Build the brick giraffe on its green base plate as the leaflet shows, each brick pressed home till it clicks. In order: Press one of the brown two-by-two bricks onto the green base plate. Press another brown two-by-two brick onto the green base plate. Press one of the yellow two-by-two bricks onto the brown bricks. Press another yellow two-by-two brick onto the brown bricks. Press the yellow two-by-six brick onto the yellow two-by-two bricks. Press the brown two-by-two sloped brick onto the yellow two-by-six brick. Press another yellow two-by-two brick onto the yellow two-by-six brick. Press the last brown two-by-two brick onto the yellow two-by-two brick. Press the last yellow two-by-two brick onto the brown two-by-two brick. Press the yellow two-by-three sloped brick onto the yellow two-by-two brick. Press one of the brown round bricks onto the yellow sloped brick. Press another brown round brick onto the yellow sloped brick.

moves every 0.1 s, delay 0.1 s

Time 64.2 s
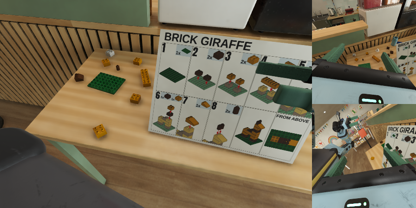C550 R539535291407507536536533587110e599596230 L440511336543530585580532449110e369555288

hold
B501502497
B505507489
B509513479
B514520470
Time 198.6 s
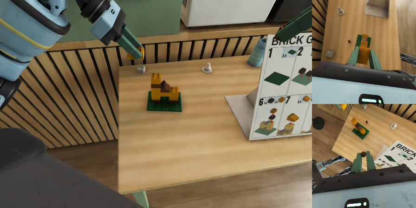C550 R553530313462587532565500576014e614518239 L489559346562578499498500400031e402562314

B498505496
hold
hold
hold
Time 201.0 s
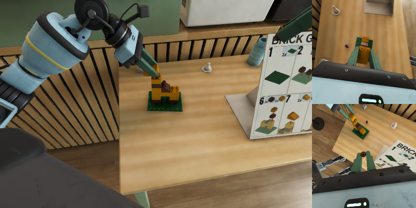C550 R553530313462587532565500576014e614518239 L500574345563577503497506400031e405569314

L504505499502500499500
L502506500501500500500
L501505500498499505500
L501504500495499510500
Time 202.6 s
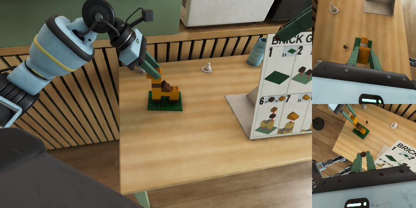C550 R553530313462587532565500576014e614518239 L502577345562578499497501400031e407570314

L500512500498500502500
L500513500498500500500
hold
L500513500500500502500
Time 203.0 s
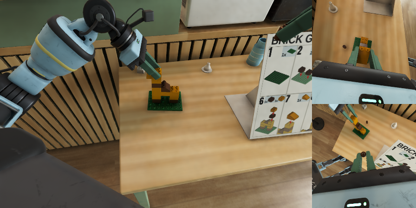C550 R553530313462587532565500576014e614518240 L502577346563578498497500400031e408571315

hold
hold
L500507500
L500503500500500501517
L499502500500500500500
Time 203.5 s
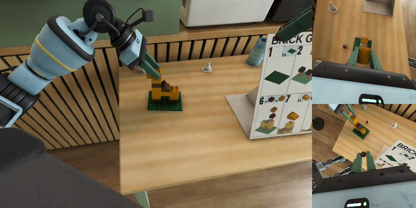C550 R553530313462587532565500576014e614518239 L502577345563578499497500400031e408571314

hold
hold
L499497501
L494487502
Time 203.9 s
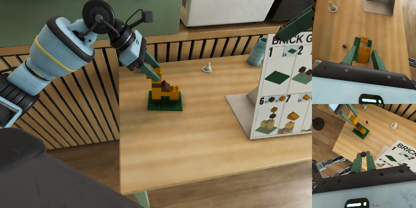C550 R553530313462587532565500576014e614518239 L502577345563578499497500400048e407571314

L486476504500501500500
L474474512500503499500
L466480522500505498508
L467502526499505497500
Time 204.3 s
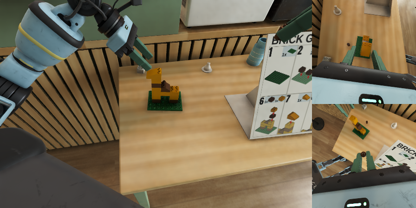C550 R553530313462587532565500576014e614518239 L493568349564577497494501400049e405566315

L474525524499504496500
L485543518500502496500
L495551511500499496500
L504554507499498496500
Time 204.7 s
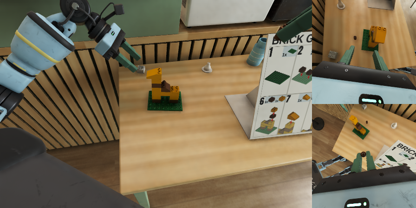C550 R553530313462587532565500576014e614518239 L484580358568573493489500401056e399569311

L511549507
L524528513500502501500
L534506519501505505500
L539494519502506507500
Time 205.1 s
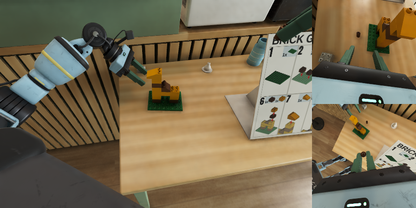C550 R553530313462587532565500576014e614518239 L492596363569572491488500401056e404577309

L537492516502506507500
L523494509501504505500
hold
hold
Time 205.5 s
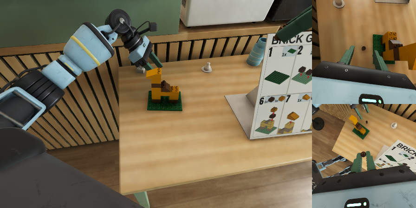C550 R553530313462587532565500576014e614518239 L504594369562578488481500402056e422571318

hold
hold
hold
L506512499500499500476
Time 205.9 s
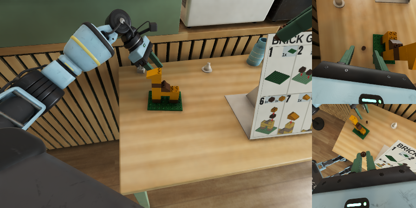C550 R553530313462587532565500576014e614518239 L504594369562578488481500402056e422571318

L511524497
L511524497
L507516499
L504512499
